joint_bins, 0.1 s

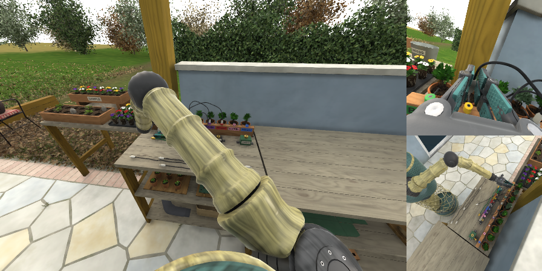R joints 116 -7 -5 71 61 57 146, 1086 -335 177, 72 -69 0, -69 -72 0, 12. Torso joints 570. Base. Head -36 35. Camera 122 -52 615, 66 -48 -57, -59 -81 0

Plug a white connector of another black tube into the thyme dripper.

128 128 128 128 128 128 128 0 128 128 128 128 128 128
